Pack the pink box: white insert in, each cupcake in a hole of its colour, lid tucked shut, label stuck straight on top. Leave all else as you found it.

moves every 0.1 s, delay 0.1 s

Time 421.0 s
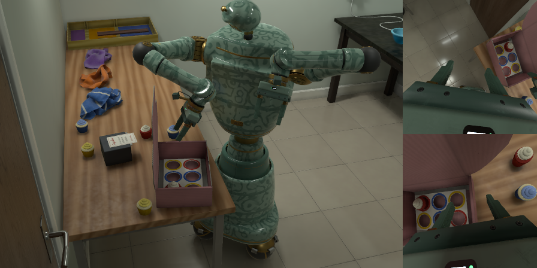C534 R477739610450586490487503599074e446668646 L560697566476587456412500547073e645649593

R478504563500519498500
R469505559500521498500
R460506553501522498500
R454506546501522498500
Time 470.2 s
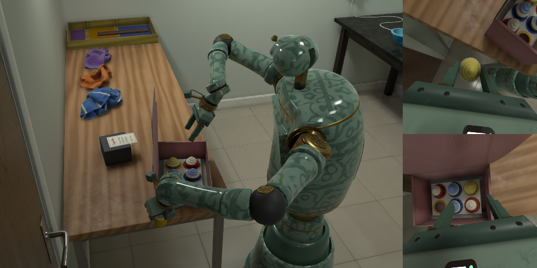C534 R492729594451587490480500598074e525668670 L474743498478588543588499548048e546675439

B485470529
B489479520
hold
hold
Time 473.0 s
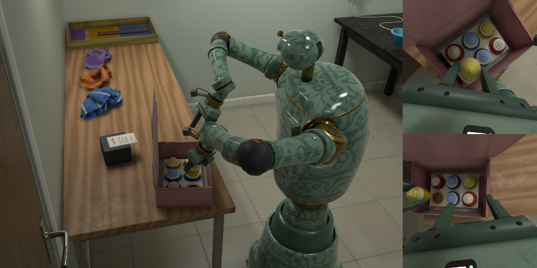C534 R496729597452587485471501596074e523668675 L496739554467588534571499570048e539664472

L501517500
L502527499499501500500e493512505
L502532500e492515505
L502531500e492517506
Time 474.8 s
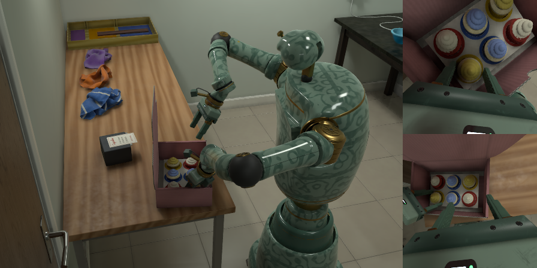C534 R497729597452587485471501596074e523668675 L497762554468589533572499570063e533678475

L500468501e506479497
L500461500501499500497e508473497
L500454498502496497500
L499450494503493493497
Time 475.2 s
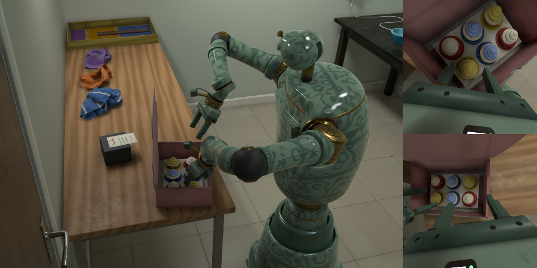C534 R497729597452587485471501596074e523668675 L497751554468588534571499570060e536670473

L497458491506488487500
L495470488508484483497
L494478486510481481500
L494479485510480480497
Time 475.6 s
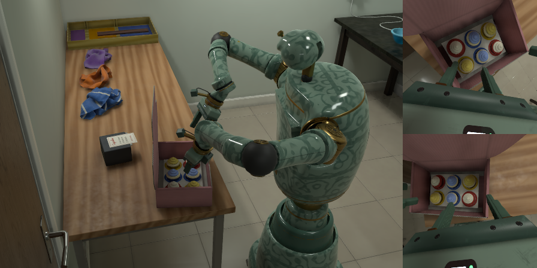C534 R497729597452587485471501596074e523668675 L495734550476590536558483580054e541664469

L495479486510480480500
L495479487510481480497
L494481488510482480500
L494482488509482480497
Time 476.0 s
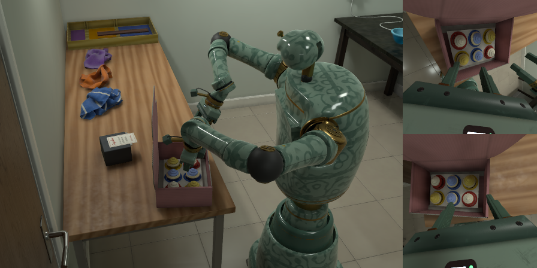C534 R497729597452587485471501596074e523668675 L493725544491589545525458588048e544666465

L494483489509483479500
L495485491510484478497
L494486492510484478500
L494487492510485478497
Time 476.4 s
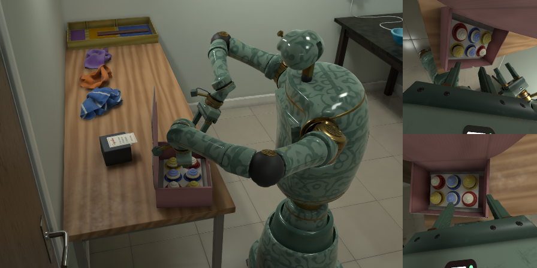C534 R497729597452587485471501596074e523668675 L491719540503584555493446584042e545668464

L494488493510485477500
L493487494511485477500
L491486495510485478500e495504504
L489484495510485478500
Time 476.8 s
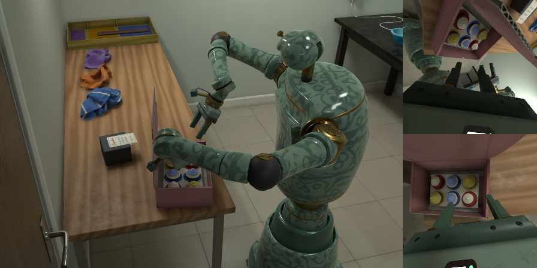C534 R497729597452587485471501596074e523668675 L488714537515571568456443569039e543671464

L487482495510484479500
L485481495509483479500
L483478495509482479500
L481476496509481479500
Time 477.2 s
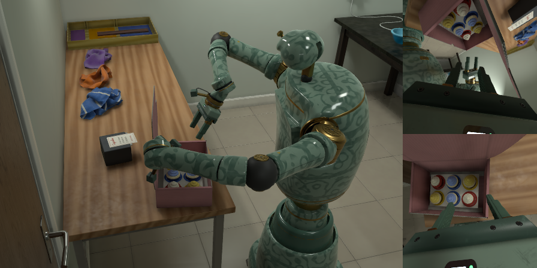C534 R496729597452587485471501596074e523668675 L483707535517555582426452548039e541673466

L479476496508481480500
L478476496508481480500
L478476496508481481500
L480477496508482482500
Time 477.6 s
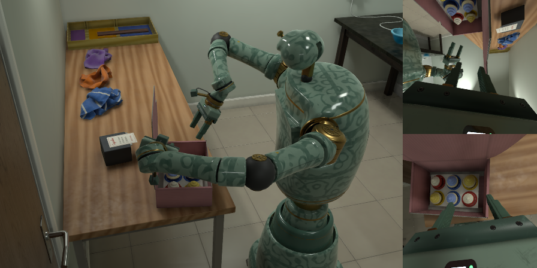C534 R496729597452587485471501596074e523668675 L473696533507539592404477517039e540673467

L484481496506485486500
L489487497505490490500
L494493499503495494500
L498498500501498498500
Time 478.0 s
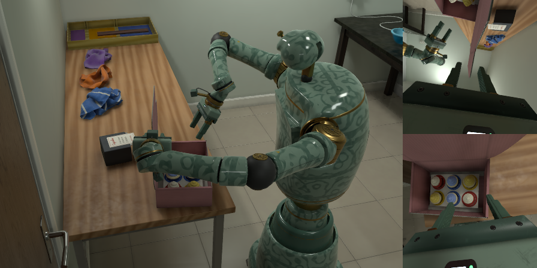C534 R497729597452587485471501596074e523668675 L466688531495530595400498495039e540673467

hold
hold
R496494506500499501476 L500498507
R490489513499497501500 L499498515
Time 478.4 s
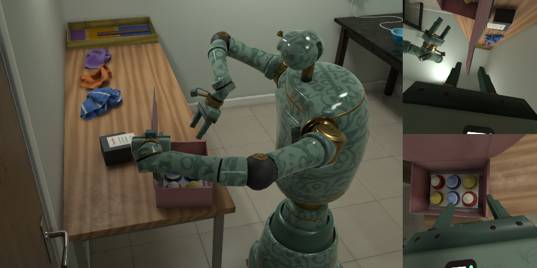C534 R497729597452587485471501596074e523668675 L465688531493529595400500493039e540673467

R482482522498495501500 L499497522499500501500
R476476528498494502500 L499498523
R471470534498492503500 L499498521499501501500
R469468537498491503500 L498498517500501501461e495494509
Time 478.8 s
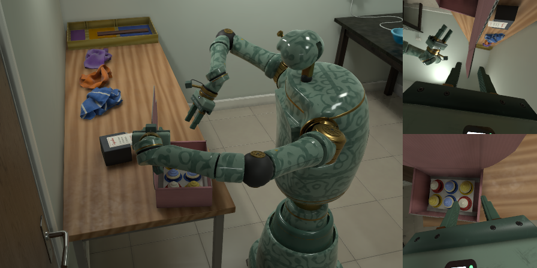C534 R490722605452586480465502594050e530668685 L465687538493530595400499493039e539672469

R469469539498487503500 L499499510500500500500e497496505
R472471538497483504500 L501499503500499501500
R481480531497477504500 L504500500499500506500
R491489524497472504500 L507501500499500512500
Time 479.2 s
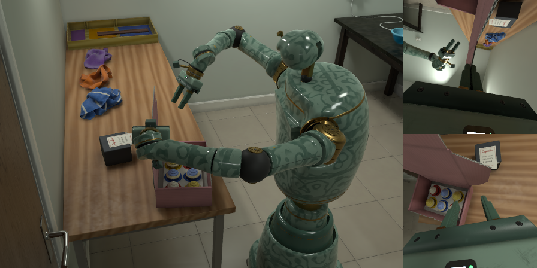C534 R477710620453582468448504586050e542669698 L464687543493530595400499493001e538671471

R500498516497470503500 L511502500499500519500
R505503510497469503500 L515503500498500526500
R504506506497469504500 L517505500498500532500
R498506505497469504500 L518507500497500535500
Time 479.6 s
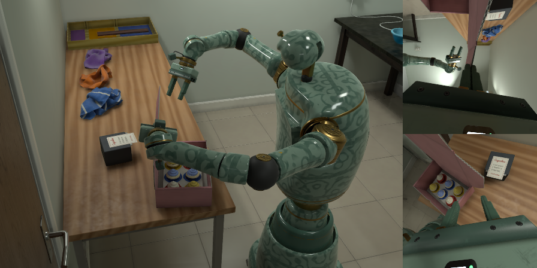C534 R476708628467579447418504557050e547675703 L468687543486529595404474494001e543672464

R488505502497470504500 L517509500497500536500
R478502500496470504500 L516510501497500536500
R470500498496474504500 L515512501497500536500
R467498497496479504500 L514513501497500536500
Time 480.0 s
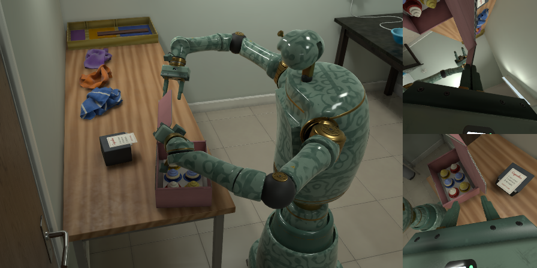C534 R471710629489574433402502518050e540678698 L476690544473521594428431495001e553680455

R472498496497486504500 L513514501497500536500
R480498497498491503500 L511515501497500536500
R490499499 L509515501497500536500
L506515501497500536500
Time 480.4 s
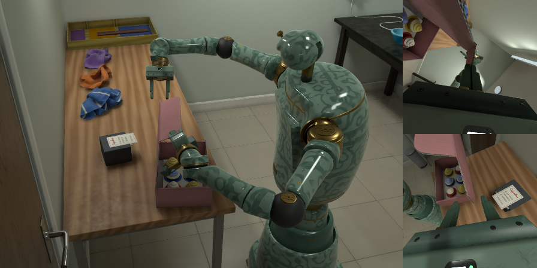C534 R460709628502570429400497495050e528677685 L481695544464508593471404497001e559692450

L503514501497500535500
L500514500497500536500e503535508
L498514500497500536500
L496513500498500535500
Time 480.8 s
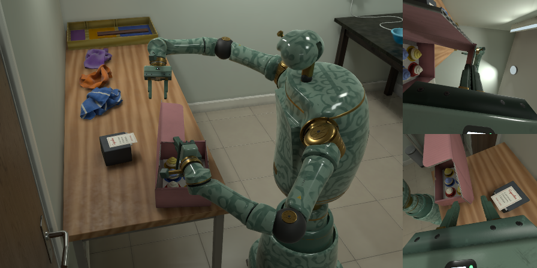C534 R459709628502570429400497494050e527677684 L482701544464493593521402501001e562707452

L495512500498499534500
L495509500498499531500
L496507500498499524500
L497504501499499516524
